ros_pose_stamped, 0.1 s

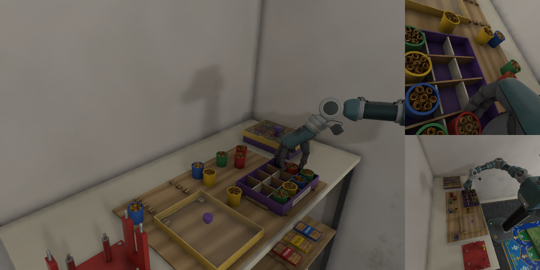R 510 -345 910, -2 -3 -100, 71 70 -4, 42, tips 15 17 125, 24 74 126, 7 74 126, -10 41 58, -22 41 52. Base. Camera 138 457 1412, 64 -64 -43, -70 -71 2
pose: {position: {x: 0.5103, y: -0.3449, z: 0.9101}, orientation: {x: -0.386, y: -0.922, z: 0.018, w: 0.005}}
gripper: {position: 0.0420}
thumb: {thumb_x: 0.0147, thumb_y: 0.0167, thumb_z: 0.1247}
index: {index_x: 0.0240, index_y: 0.0738, index_z: 0.1257}
middle: {middle_x: 0.0067, middle_y: 0.0737, middle_z: 0.1255}
ring: {ring_x: -0.0098, ring_y: 0.0411, ring_z: 0.0577}
little: {little_x: -0.0215, little_y: 0.0410, little_z: 0.0525}
base: {forward: 0.0000, left: 0.0000, turn_left: 0.000}

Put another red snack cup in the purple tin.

pose: {position: {x: 0.5103, y: -0.3447, z: 0.9108}, orientation: {x: -0.386, y: -0.922, z: 0.018, w: 0.005}}
gripper: {position: 0.0530}
thumb: {thumb_x: 0.0148, thumb_y: 0.0124, thumb_z: 0.1247}
index: {index_x: 0.0240, index_y: 0.0802, index_z: 0.1257}
middle: {middle_x: 0.0066, middle_y: 0.0796, middle_z: 0.1255}
ring: {ring_x: -0.0098, ring_y: 0.0401, ring_z: 0.0617}
little: {little_x: -0.0215, little_y: 0.0405, little_z: 0.0555}
base: {forward: 0.0000, left: 0.0002, turn_left: 0.000}
